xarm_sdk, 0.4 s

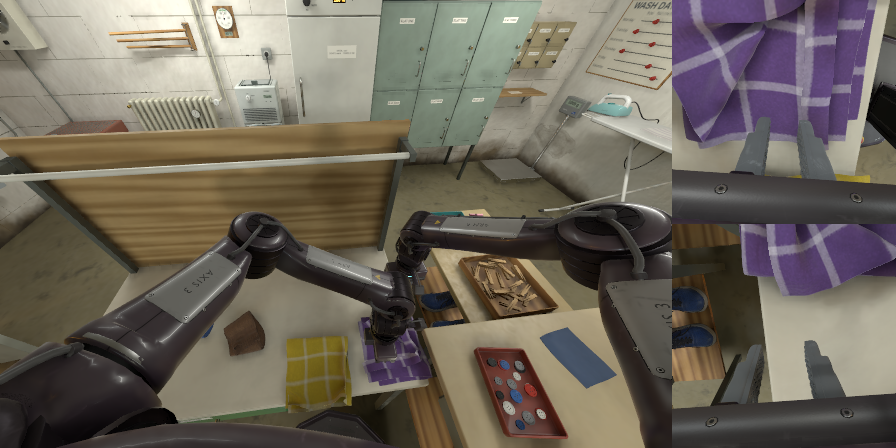R 534 -136 887, -1 0 -100, -27 96 0, 36. L 356 -75 849, 0 0 -100, -98 -18 0, 24. Base. Head 9 45. Camera 138 11 1551, 70 11 -71, 15 -99 0
right.set_servo_cartesian([534.4, -136.1, 886.7, 179.9, -0.3, -164.1])
right.set_gripper_position(279)
left.set_servo_cartesian([356.5, -75.0, 849.2, 179.9, -0.1, -79.6])
left.set_gripper_position(186)
base.move(0.0, 0.0, 0.0)
head.move(8.5, 44.6)

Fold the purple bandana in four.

right.set_servo_cartesian([534.3, -136.1, 886.7, 179.9, -0.3, -164.1])
left.set_servo_cartesian([349.4, -92.7, 832.0, 180.1, -0.2, -74.3])
left.set_gripper_position(101)
base.move(0.0, 0.2, 0.0)
